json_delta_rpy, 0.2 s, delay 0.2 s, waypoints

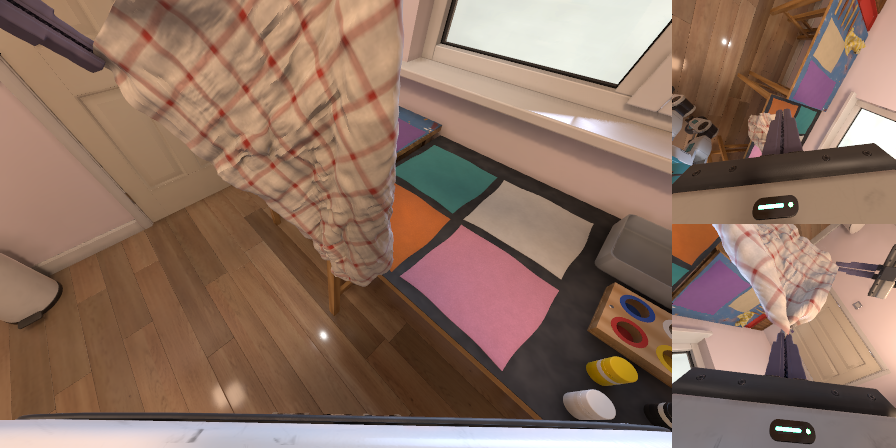R 451 -36 1385, 69 52 -50, -22 81 55, 2. L 462 284 1214, 46 -37 -80, 84 -12 54, 2. Base. Camera 146 1 1303, 63 1 -77, 1 -100 0

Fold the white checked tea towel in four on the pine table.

{"right": {"position": {"x": 0.8, "y": -7.6, "z": 1.0}, "rotation": {"roll": 4.3, "pitch": 3.3, "yaw": -5.4}, "grip": 0.00}, "left": {"position": {"x": -5.7, "y": 3.5, "z": 19.8}, "rotation": {"roll": 1.0, "pitch": -3.0, "yaw": 2.5}, "grip": 0.04}, "base": {"forward": -0.3, "left": 0.0, "turn_left": 0.0}}
